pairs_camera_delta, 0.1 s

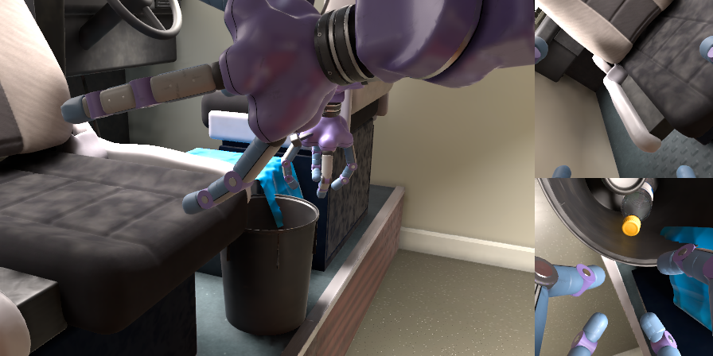R 125 11 1302, -5 88 47, -6 -47 88, 61, tips 0 -41 179, 59 0 179, 0 40 179, -40 0 179. L -96 -81 535, -82 12 55, 52 -23 82, 195, tips 0 110 179, 110 0 179, 0 -110 179, -110 0 179. Camera 713, 1 -95 -30

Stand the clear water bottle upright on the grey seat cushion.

R: position x=-4 y=+2 z=-1 rotation rx=-0.3 ry=+0.5 rz=+1.6 grip=+1 thumb thumb_x=+0 thumb_y=+0 thumb_z=+0 index index_x=-13 index_y=+0 index_z=+0 middle middle_x=+0 middle_y=+0 middle_z=+0 ring ring_x=-1 ring_y=+0 ring_z=+0 | L: position x=+0 y=+0 z=+0
